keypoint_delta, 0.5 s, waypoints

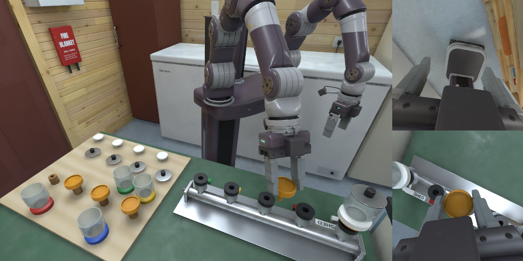R 193 357 319, 8 90 -42, -98 -1 -21, 51. L 534 442 675, 0 100 0, -86 0 -51, 94. Base. Camera 537, -1 54 84, 100 2 0

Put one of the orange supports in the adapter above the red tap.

R555500485502499507526501497 L500500500500500500500500500 B501501500
